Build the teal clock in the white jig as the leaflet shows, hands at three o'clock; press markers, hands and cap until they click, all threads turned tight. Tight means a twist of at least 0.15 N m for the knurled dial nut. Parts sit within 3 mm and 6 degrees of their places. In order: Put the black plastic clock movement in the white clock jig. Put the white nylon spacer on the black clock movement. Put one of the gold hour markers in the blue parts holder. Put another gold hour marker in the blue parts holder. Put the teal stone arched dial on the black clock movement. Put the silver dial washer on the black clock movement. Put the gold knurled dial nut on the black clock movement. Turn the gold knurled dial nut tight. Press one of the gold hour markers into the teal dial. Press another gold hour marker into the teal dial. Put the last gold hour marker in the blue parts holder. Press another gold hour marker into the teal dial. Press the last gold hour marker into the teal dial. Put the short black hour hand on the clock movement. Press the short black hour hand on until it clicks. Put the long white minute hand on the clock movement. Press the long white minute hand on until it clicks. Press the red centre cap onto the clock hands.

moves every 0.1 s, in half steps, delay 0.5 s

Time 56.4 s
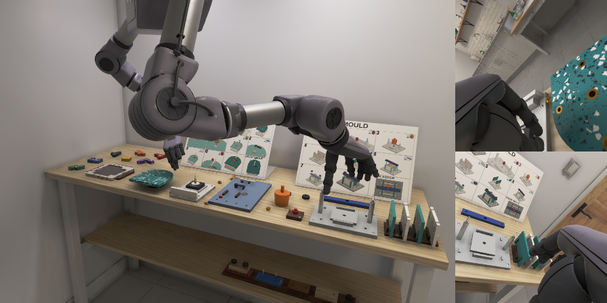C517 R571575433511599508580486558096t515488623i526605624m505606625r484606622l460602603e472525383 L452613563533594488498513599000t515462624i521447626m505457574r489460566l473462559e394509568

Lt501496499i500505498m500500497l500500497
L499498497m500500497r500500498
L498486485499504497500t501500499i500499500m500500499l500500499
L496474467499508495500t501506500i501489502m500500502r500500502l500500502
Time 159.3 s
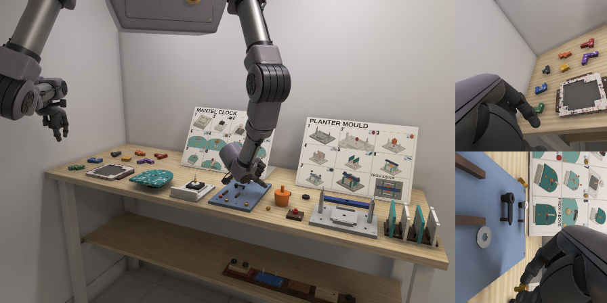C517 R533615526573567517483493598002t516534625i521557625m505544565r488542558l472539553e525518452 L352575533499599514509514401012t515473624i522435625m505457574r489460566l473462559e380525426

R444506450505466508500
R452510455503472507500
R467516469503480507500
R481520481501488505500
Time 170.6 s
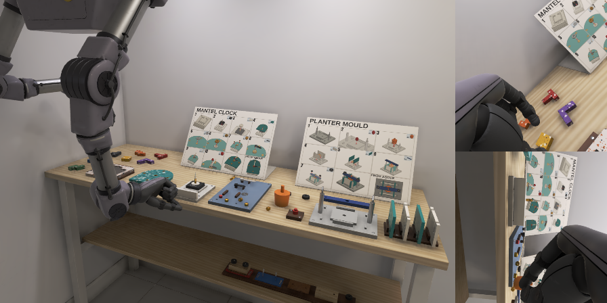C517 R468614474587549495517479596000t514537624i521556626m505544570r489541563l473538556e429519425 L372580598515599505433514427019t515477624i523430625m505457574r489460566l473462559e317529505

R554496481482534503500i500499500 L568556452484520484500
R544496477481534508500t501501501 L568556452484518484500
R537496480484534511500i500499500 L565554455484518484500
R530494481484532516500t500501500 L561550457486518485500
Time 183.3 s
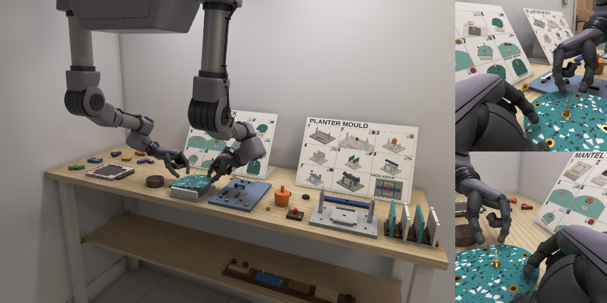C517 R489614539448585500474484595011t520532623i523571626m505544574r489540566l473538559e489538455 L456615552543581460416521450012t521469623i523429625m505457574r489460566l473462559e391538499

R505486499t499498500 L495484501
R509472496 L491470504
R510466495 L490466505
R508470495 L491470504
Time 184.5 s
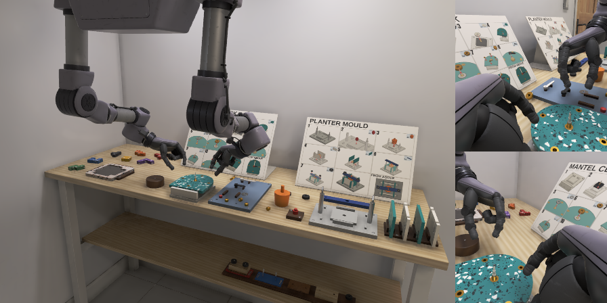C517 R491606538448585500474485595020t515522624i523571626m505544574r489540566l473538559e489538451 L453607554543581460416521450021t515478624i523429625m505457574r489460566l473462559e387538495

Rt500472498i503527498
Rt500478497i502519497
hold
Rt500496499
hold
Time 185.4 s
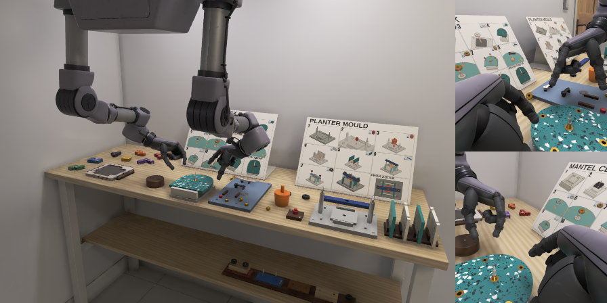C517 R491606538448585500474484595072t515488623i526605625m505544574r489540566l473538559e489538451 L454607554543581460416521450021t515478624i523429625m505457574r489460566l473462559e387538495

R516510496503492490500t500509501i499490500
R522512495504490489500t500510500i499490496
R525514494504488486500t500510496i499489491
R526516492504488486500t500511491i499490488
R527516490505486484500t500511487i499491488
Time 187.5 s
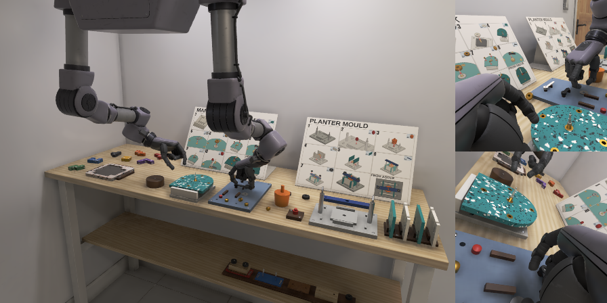C517 R517621531493600501432494573022t516521608i523572609m505544574r489540566l473538560e501538454 L454607554543581460416521450021t515478624i523429625m505457574r489460566l473462559e387538495

hold
R502510501
R502520501
R502520501
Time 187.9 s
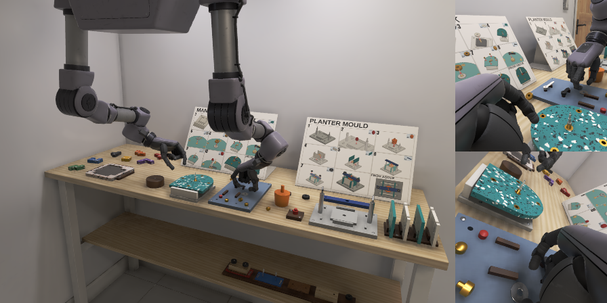C517 R519622530497600502429497570022t516521608i523572609m505544574r489540566l473538560e501538455 L454607554543581460416521450021t515478624i523429625m505457574r489460566l473462559e387538495

R500516500
R500516500500502500500
R500514500
hold
hold
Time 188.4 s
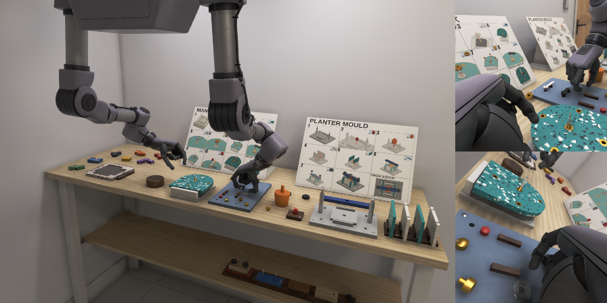C517 R520625530497600502429497570022t516521608i523572609m505544574r489540566l473538560e502538456 L454607554543581460416521450021t515478624i523429625m505457574r489460566l473462559e387538495

Rt499501501i500499501
Rt499505501i499496501
hold
Ri500495500
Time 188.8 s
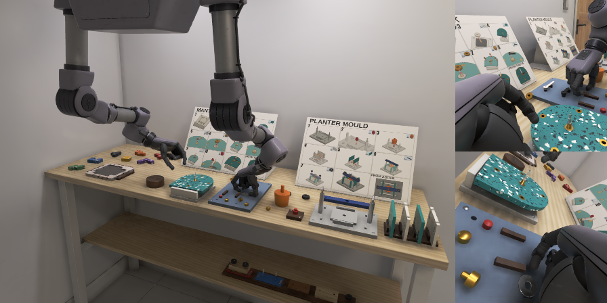C517 R520628530497600502430497571022t516521607i523572609m505544574r489540566l473538560e502538458 L454607554543581460416521450021t515478624i523429625m505457574r489460566l473462559e387538495

R498504499i499495500
Ri499495500
Ri499495500
Rt500502501i499495500
Rt500503501i499495500
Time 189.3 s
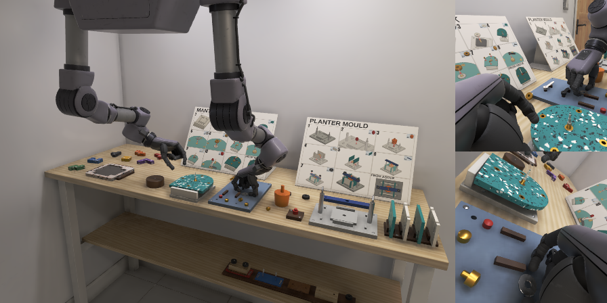C517 R520628530497600502430497571017t515525608i523569610m505544574r489540566l473538560e502538457 L454607554543581460416521450021t515478624i523429625m505457574r489460566l473462559e387538495

Rt500504501i499495500
Rt500501500i500499499
Rt501503499i500497498m500500498r500500498l500500498
Rt501504498i500496497m500500497r500500497
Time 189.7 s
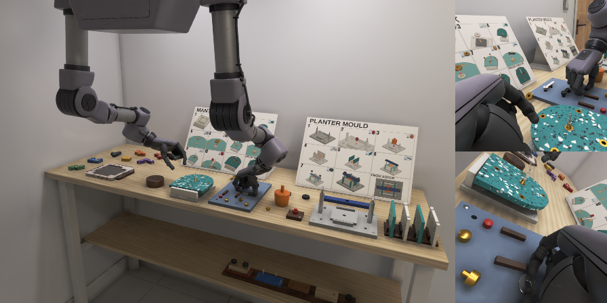C517 R520628530497600502430497571013t515526608i522563610m505544574r489540566l473538560e502538457 L454607554543581460416521450021t515478624i523429625m505457574r489460566l473462559e387538495

Rt501504499i500494498m500500497l500500497
R497504501m500500497r500500497
Rm500500497r500500497l500500498
hold
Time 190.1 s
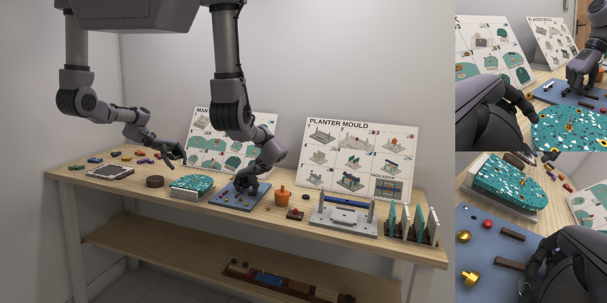C517 R520628530497600502430497571011t515527608i522561610m505544574r489540566l473538559e502538457 L454607554543581460416521450021t515478624i523429625m505457574r489460566l473462559e387538495

R497504501m500500497r500500497l500500498
R497498501
R497492501m500500497r500501497l500500498
R500486500
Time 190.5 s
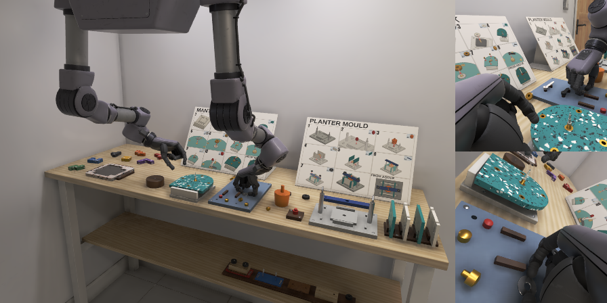C517 R520628530497600502430497571011t515527608i522561610m505544570r489541562l473538556e502538457 L454607554543581460416521450021t515478624i523429625m505457574r489460566l473462559e387538495

R501480498
R502470497m500501499r500501499l500501499
R507460497
R520452493
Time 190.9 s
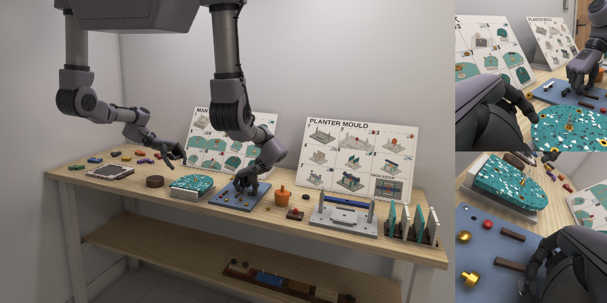C517 R519627530497600502430497571011t515527609i522561610m505544566r488541559l473538554e502538457 L453607554543581460416521450021t515478624i523429625m505457574r489460566l473462559e387538495

R531448488
R529458487
R521470489
R511484493
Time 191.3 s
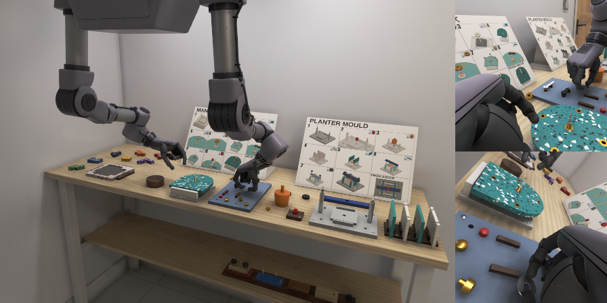C517 R520621530497600502430497571011t515527609i522561610m505544565r488542557l473539553e501538453 L453607554543581460416521450021t515478624i523429625m505457574r489460566l473462559e387538495

hold
hold
hold
hold
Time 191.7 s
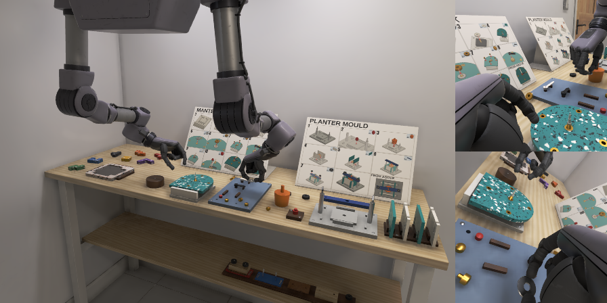C517 R526611527497600502430497571011t515527609i522561610m505545565r488542557l473539553e506537447 L454607554543581460416521450021t515478624i523429625m505457574r489460566l473462559e387538495

B498502505
B491509518
B482517535
R494502499 B474524551
B470528560
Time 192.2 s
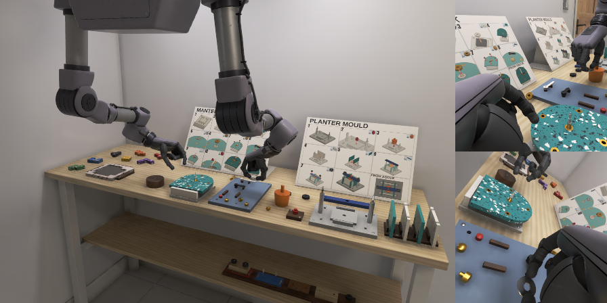C517 R526611527497600502430497571011t515527609i522561610m505545565r488542557l473539553e506537447 L454607554543581460416521450021t515478624i523429625m505457574r489460566l473462559e387538495

B470528559
B473525553
B481518539
B490509520
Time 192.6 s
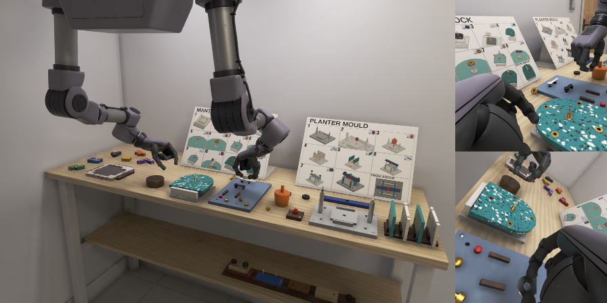C517 R513611531497600502423497564011t515527609i522561610m505545565r488542557l473539553e500537450 L438607551547581464421521443021t515478624i523429625m505457574r489460566l473462559e377538487

hold
hold
hold
hold
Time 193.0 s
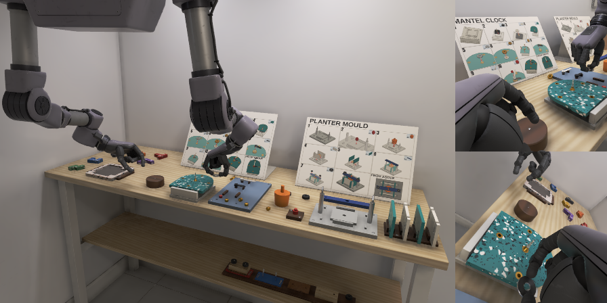C517 R488611535497600501414497551011t515527609i522561610m505545565r488542557l473539553e489537453 L410607542552581472431520431021t515478624i523429625m505457574r489460566l473462559e361538470

hold
hold
R487492506500498500500
R473486514
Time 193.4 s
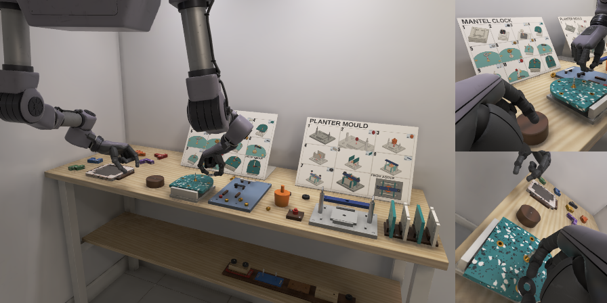C517 R487611535497600501414497551011t515527609i522561610m505545565r488542557l473539553e488537453 L410607542552581472431521430021t515478624i523429625m505457574r489460566l473462559e361538469

R455482524500496500500
R449482527498494499500
R446490528500492500500
R454500526500494500500
R472512516
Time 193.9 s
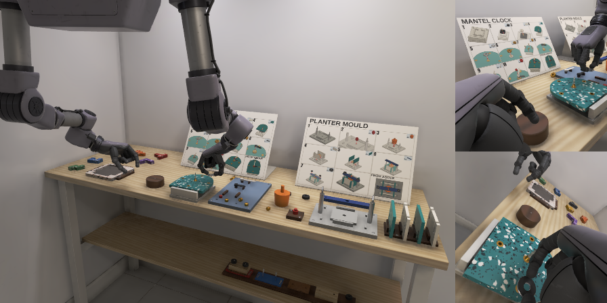C517 R485610536497600501413497550011t515527609i522561610m505545565r488542557l473539553e486538454 L410607542552581472431521430021t515478624i523429625m505457574r489460566l473462559e361538469

R485518510500498500500
R495514501
hold
hold
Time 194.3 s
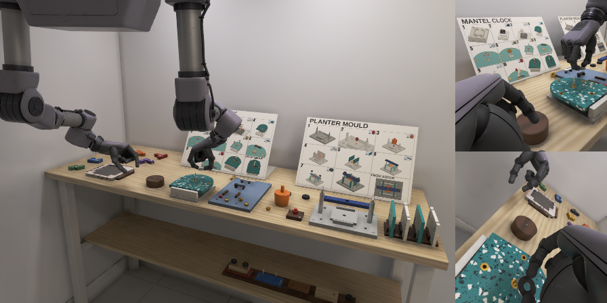C517 R475607541497600501411497546011t515527609i522561610m505545565r488542557l473539553e476539460 L410607542552581472431521430021t515478624i523429625m505457574r489460566l473462559e361538469

hold
hold
hold
R502500501
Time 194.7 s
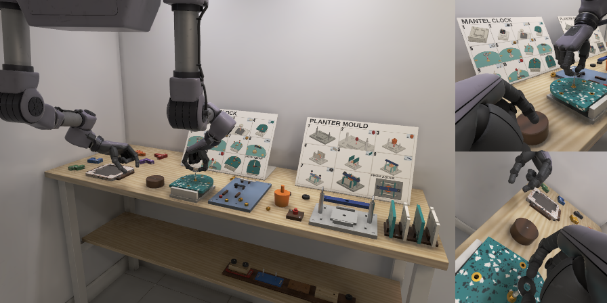C517 R472610543497600501411497545011t515527609i522561610m505545565r488542557l473539553e474539462 L410607542552581472431521430021t515478624i523429625m505457574r489460566l473462559e361538469

hold
R502500501
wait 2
R497510501498500499500
R497520501
R497524501
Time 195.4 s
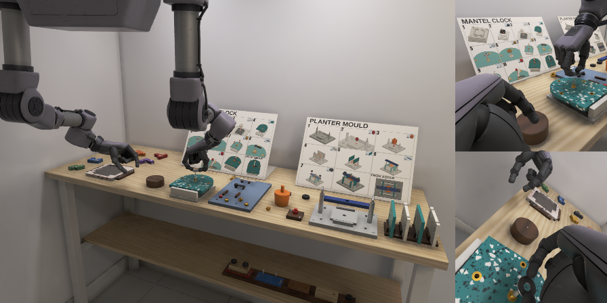C517 R472610543497600501411497545011t515527609i522561610m505545565r488542557l473539553e474539462 L410607542552581472431521430021t515478624i523429625m505457574r489460566l473462559e361538469

R500522500
R500520500
R500518500
R500514500
R500512500
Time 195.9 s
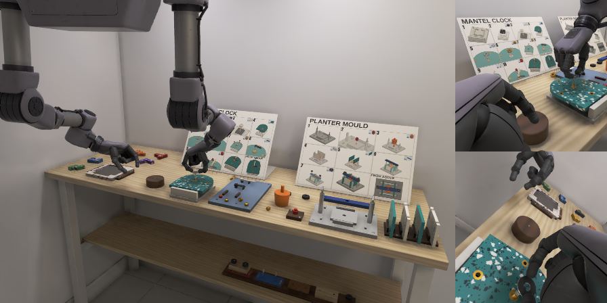C517 R471613543497600500411497545011t515527609i522561610m505545565r488542557l473539553e474539463 L410607542552581472431521430021t515478624i523429625m505457574r489460566l473462559e361538469

hold
hold
hold
R501506498
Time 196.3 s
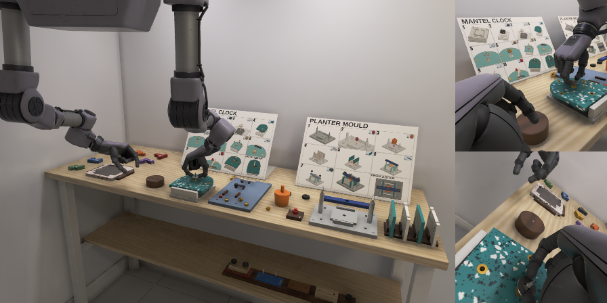C517 R471617543497600500411498545011t515527609i522561610m505545565r488542557l473539553e474539465 L410607542552581472431521430021t515478624i523429625m505457574r489460566l473462559e361538469

R501510498
R500506500
hold
hold
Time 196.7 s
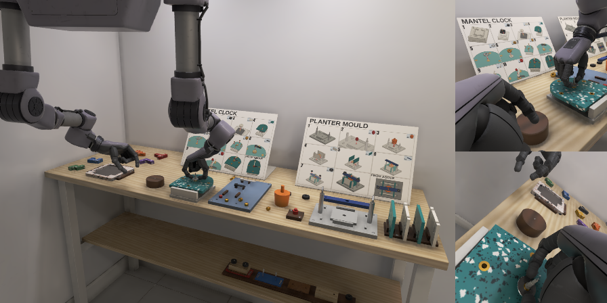C517 R471618543497600500411498545011t515527609i522561610m505545565r488542557l473539553e474538465 L410607542552581472431521430021t515478624i523429625m505457574r489460566l473462559e361538469

Rt501502499i500497499
Rt500501500i500499500
Rt500499500i500501500
hold
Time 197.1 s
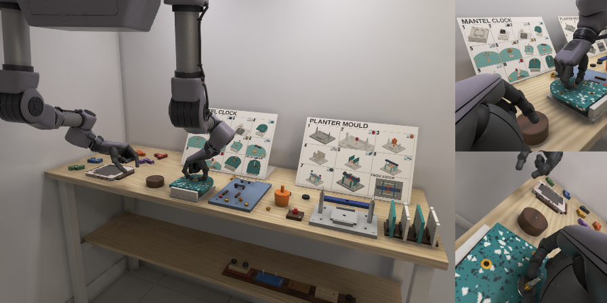C517 R471619543497600500411498545011t515527609i522561610m505545565r488542557l473539553e475538466 L410607542552581472431521430021t515478624i523429625m505457574r489460566l473462559e361538469

Rt500498500i500502500
Rt500496500i500506500m500499504r500499504l500499503
Rt500493501i501509499m500500506r500499505l500499504
Rt501495500i501508499m500500506r500499505l500499505
Rt500499499m500500505r500499505l500500504
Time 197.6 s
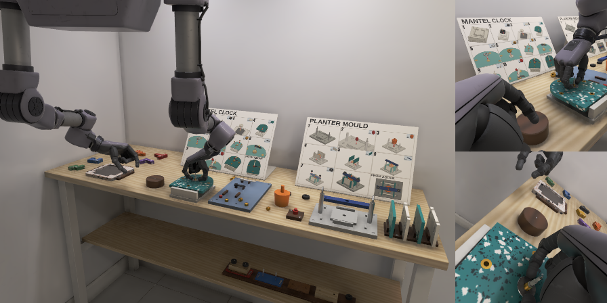C517 R471619543497600500411498545012t515526609i522561611m505545565r488542557l473539553e475538466 L410607542552581472431521430021t515478624i523429625m505457574r489460566l473462559e361538469

Rt500502499m500499504r500499504
hold
hold
R500490500r500500501
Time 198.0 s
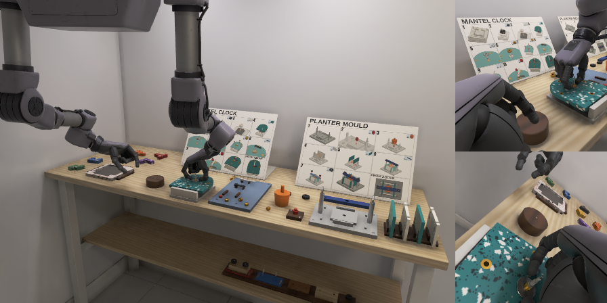C517 R471619543497600500411498545020t515521609i523568610m505544569r488541561l473538556e475538466 L410607542552581472431521430021t515478624i523429625m505457574r489460566l473462559e361538469

R500478500
R500466500
R498462499
R498466499
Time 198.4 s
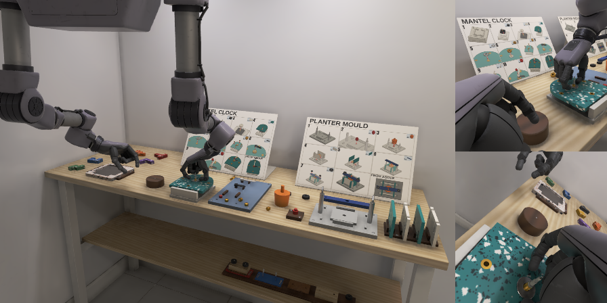C517 R471619543497600500411498545021t515522608i523571610m505543574r489540565l473538559e475538466 L410607542552581472431521430021t515478624i523429625m505457574r489460566l473462559e361538469

R500472500
R502482501
hold
hold
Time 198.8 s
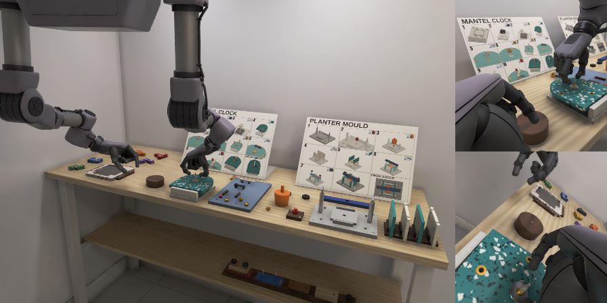C517 R471613543497600500411498545021t515522608i523571610m505543574r489540566l473538559e474539463 L410607542552581472431521430021t515478624i523429625m505457574r489460566l473462559e361538469

hold
B500499498
B500497491
B500494482
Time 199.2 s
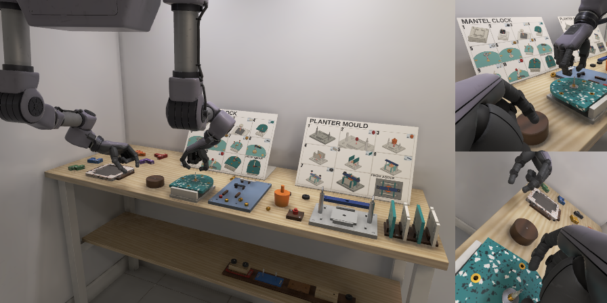C517 R471609543497600500411498545021t515522608i523571610m505543574r489540566l473538559e473539462 L410607542552581472431521430021t515478624i523429625m505457574r489460566l473462559e361538469

B499491473
B499487464
B499484455
B498482447
B498480440
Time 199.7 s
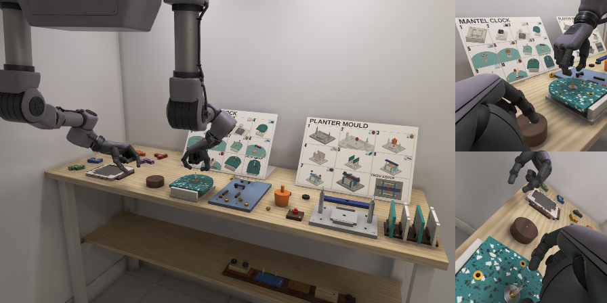C517 R475609542497600500412498547021t515522608i523571610m505543574r489540566l473538559e475539460 L413607542552581471429521432021t515478624i523429625m505457574r489460566l473462559e362538470

B497479435
B497476429
B497475425
B497474422
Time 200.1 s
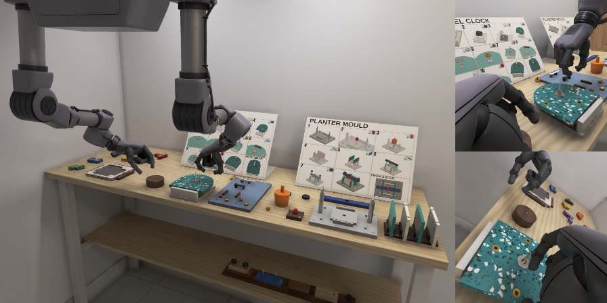C517 R494609530497600500420497560021t515522608i523571610m505543574r489540566l473538559e481539451 L433607540547581464420521444021t515478624i523429625m505457574r489460566l473462559e370538476

B497473420
B496472417
B496473419
B496473420
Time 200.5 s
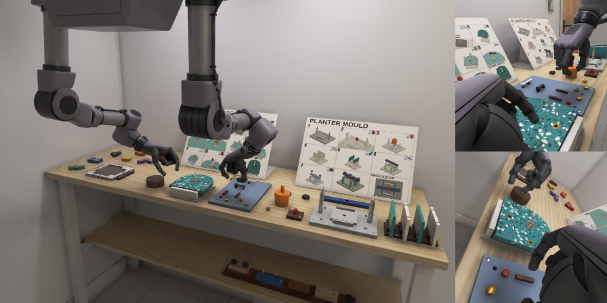C517 R514609512497600501433497574021t515522608i523571610m505543574r489540566l473538559e487539435 L456607533539581455411521460021t515478624i523429625m505457574r489460566l473462559e384538482

B497473420
B497475425
B497477431
B498478435
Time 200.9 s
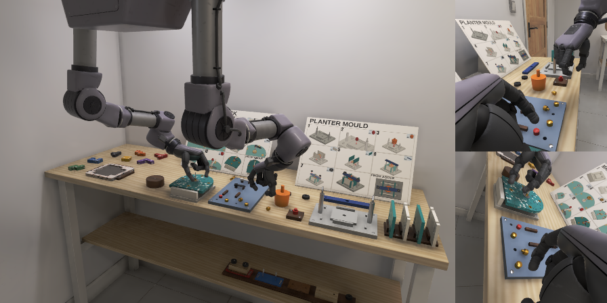C517 R536609480497600502455497589021t515522608i523571610m505543574r489540566l473538559e490539416 L486607516525581447403520485021t515478624i523429625m505457574r489460566l473462559e401538486

R500500500498500499500 B498480441
B498483448
B498486456
B499488464
